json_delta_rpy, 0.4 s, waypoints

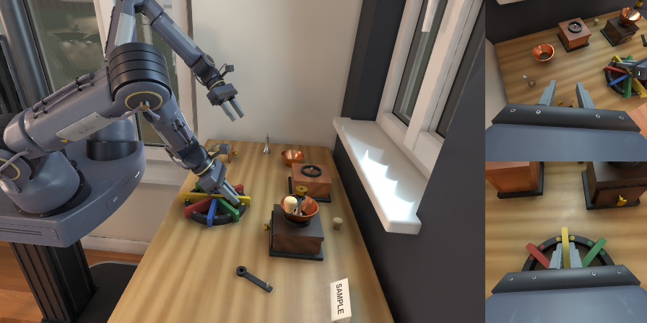R 498 12 32, 65 1 -76, 3 -100 0, 11. L 464 315 186, 62 -34 -71, -48 -88 0, 40. Base. Camera 584 -686 529, -8 88 -47, 99 11 3

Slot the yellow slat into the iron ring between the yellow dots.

{"right": {"position": {"x": -0.3, "y": -0.1, "z": -4.3}, "rotation": {"roll": 0.0, "pitch": 0.0, "yaw": -0.1}, "grip": 0.24}, "left": {"position": {"x": 0.1, "y": 0.0, "z": 0.0}}, "base": {"forward": -0.1, "left": 0.0, "turn_left": 0.0}}
